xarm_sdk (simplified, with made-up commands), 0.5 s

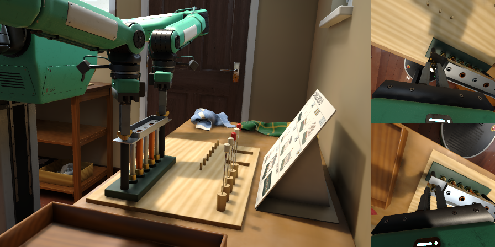R 429 -205 188, 0 0 -100, -58 82 0, 14. L 428 64 188, 0 0 -100, 26 -97 0, 13. Base. Camera 778 -922 387, -26 94 -22, 96 28 4
right.set_servo_cartesian([429.1, -205.5, 188.2, 179.9, 0.1, -144.7])
right.set_gripper_position(106)
left.set_servo_cartesian([427.9, 64.5, 187.9, -180.0, 0.1, 15.0])
left.set_gripper_position(103)
base.move(0.0, 0.0, 0.0)

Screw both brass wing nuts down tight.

right.set_servo_cartesian([429.1, -205.8, 187.7, 179.8, 0.1, -81.2])
right.set_gripper_position(460)
left.set_servo_cartesian([428.2, 64.0, 187.9, -180.0, -0.1, 78.4])
left.set_gripper_position(457)
base.move(0.0, 0.1, 0.0)
